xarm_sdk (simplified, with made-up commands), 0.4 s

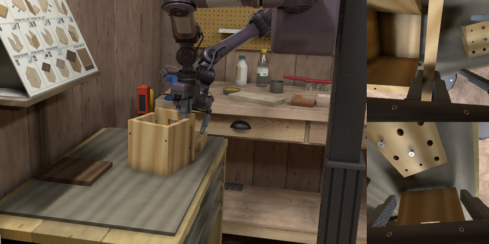R 429 -130 107, 15 48 -86, -96 29 0, 110. L 413 -29 175, 0 -1 -100, -29 -96 1, 15. Base. Camera 19 1569 595, 24 -94 -26, -97 -25 2
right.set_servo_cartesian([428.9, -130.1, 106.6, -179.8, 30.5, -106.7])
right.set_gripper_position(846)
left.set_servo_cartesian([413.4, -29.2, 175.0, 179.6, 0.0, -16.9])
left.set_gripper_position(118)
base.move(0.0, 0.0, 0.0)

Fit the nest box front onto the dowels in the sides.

right.set_servo_cartesian([428.9, -130.2, 106.7, -179.7, 30.5, -106.7])
left.set_servo_cartesian([414.0, -26.5, 170.3, 179.5, -0.1, -16.9])
left.set_gripper_position(2)
base.move(0.1, 0.0, 0.0)
